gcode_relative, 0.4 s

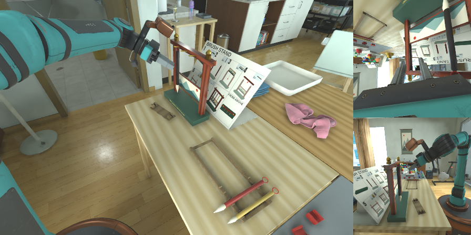R 751 150 266, 46 -71 -53, 78 61 -14, 33. Camera 250 -283 571, 58 47 -67, 62 -78 -1

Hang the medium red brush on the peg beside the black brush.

G91 G1 X-25.2 Y-88.2 Z6.4 A7.0 B10.8 C2.2 S33.5
